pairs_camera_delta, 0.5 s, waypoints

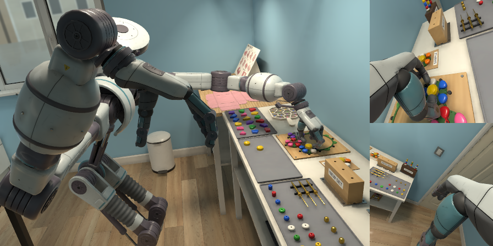R -21 29 597, 14 92 37, 98 -7 -19, 119, tips 21 -14 152, 30 130 154, 6 130 155. L 561 100 1328, 12 91 39, -47 -29 83, 20, tips 24 -30 134, 25 -86 136, 9 -55 89. Camera 1546, -13 -92 -37

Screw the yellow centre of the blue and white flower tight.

R: position x=+0 y=+0 z=+0 rotation rx=+0.0 ry=+0.0 rz=+0.0 thumb thumb_x=+0 thumb_y=+0 thumb_z=+0 index index_x=+0 index_y=+0 index_z=+0 middle middle_x=+0 middle_y=+0 middle_z=+0 | L: position x=-2 y=-1 z=+2 rotation rx=-5.8 ry=-36.2 rz=-15.6 grip=+1 thumb thumb_x=+0 thumb_y=+0 thumb_z=+0 index index_x=+0 index_y=+1 index_z=+0 middle middle_x=+0 middle_y=+0 middle_z=+2
